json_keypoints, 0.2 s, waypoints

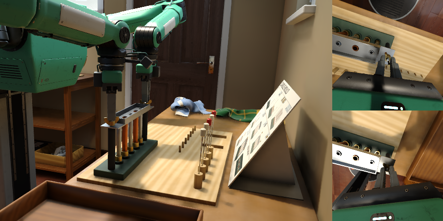R 429 -205 188, 0 0 -100, 46 -89 0, 11. L 428 64 188, 0 0 -100, -12 99 0, 14. Base. Camera 778 -922 387, -26 94 -22, 96 28 4
{"right": {"points": [429.1, -205.8, 308.0, 421.9, -191.5, 188.0, 436.4, -219.5, 187.9]}, "left": {"points": [428.0, 64.0, 307.9, 425.6, 81.1, 187.9, 429.8, 47.5, 187.8]}, "base": [0.0, 0.0, 0.000]}

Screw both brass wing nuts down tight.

{"right": {"points": [429.1, -206.4, 308.1, 428.0, -190.7, 188.1, 430.1, -221.5, 188.1]}, "left": {"points": [428.0, 63.7, 308.1, 433.4, 79.8, 188.2, 424.0, 47.9, 188.1]}}
